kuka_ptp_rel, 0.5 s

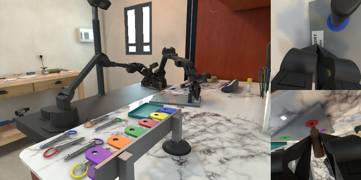R joints 83 48 52 -53 79 98, 285 84 58, 78 -1 -62, 5 100 6, 19. L joints 42 43 56 -10 60 133, 538 78 24, 36 -13 -92, -93 2 -37, 0. Camera 835 -868 312, -60 76 -24, 79 62 -3

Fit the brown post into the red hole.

R: PTP_REL {A1 -0.28, A2 0.08, A3 0.95, A4 -1.06, A5 -1.41, A6 -1.56}
R: GRIP(8.5)
